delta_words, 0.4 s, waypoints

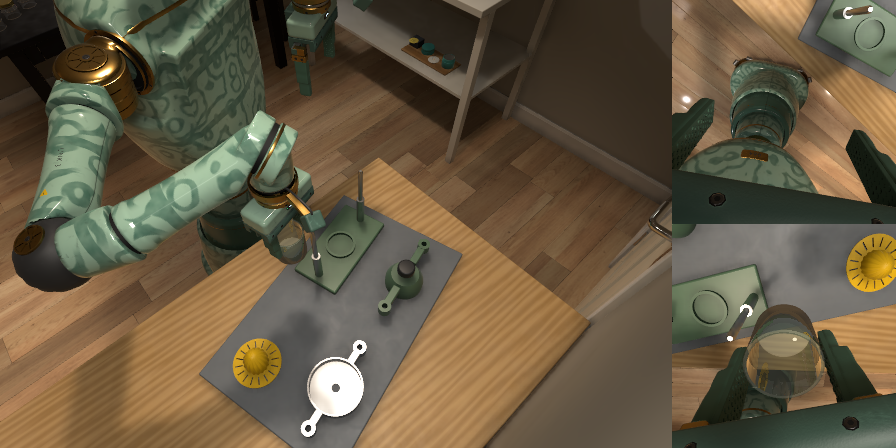R -108 580 367, 0 100 0, -56 -1 -83, 55. L -56 476 672, 0 100 0, -35 0 -94, 110. Base. Camera 826, -4 83 56, 100 5 0

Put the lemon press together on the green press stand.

R right 46 up 25 away 65 tipaway 0 close 8 L right 0 tipaway 0 B500500500
